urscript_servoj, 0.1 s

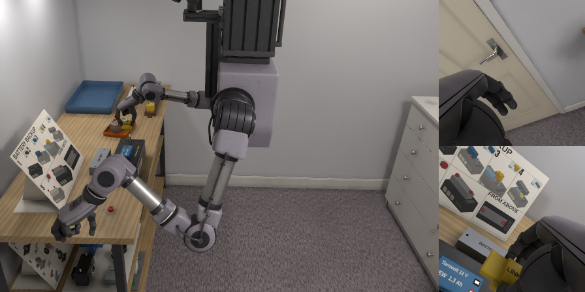R joints -1 45 113 34 -71 22, 479 -454 225, -1 0 -100, 100 -8 -1, 28, tips 15 25 124, 22 68 126, 5 68 125, -12 43 56, -28 40 51. L joints 10 16 126 6 -100 20, 469 349 281, -1 0 -100, -96 -26 1, 60, tips 15 -9 124, 24 -84 125, 5 -84 125, -11 -40 66, -27 -37 59. Torso joints 789. Base. Camera 110 1257 1099, -3 -87 -50, -100 1 4
servoj([-0.0200, 0.7842, 1.9746, 0.5882, -1.2422, 0.3803]) # right
rq_move(181) # right
set_thumb([0.015, 0.025, 0.124]) # right
set_index([0.022, 0.068, 0.126]) # right
set_middle([0.005, 0.068, 0.125]) # right
set_ring([-0.012, 0.043, 0.056]) # right
set_little([-0.028, 0.040, 0.051]) # right
servoj([0.1694, 0.2829, 2.1977, 0.0977, -1.7467, 0.3543]) # left
rq_move(96) # left
set_thumb([0.015, -0.009, 0.124]) # left
set_index([0.024, -0.084, 0.125]) # left
set_middle([0.005, -0.084, 0.125]) # left
set_ring([-0.011, -0.040, 0.066]) # left
set_little([-0.027, -0.037, 0.059]) # left
set_torso([0.789])
set_base([0.000, 0.000, 0.0000])

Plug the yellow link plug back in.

servoj([-0.0487, 0.7778, 1.8551, 0.6412, -1.0950, 0.2465]) # right
rq_move(221) # right
set_thumb([0.018, 0.057, 0.112]) # right
set_index([0.021, 0.051, 0.121]) # right
set_middle([0.005, 0.052, 0.118]) # right
set_ring([-0.012, 0.042, 0.056]) # right
set_little([-0.027, 0.040, 0.051]) # right
servoj([0.1696, 0.2811, 2.1973, 0.0944, -1.7467, 0.3520]) # left
rq_move(95) # left
set_base([0.000, 0.000, -0.0001])
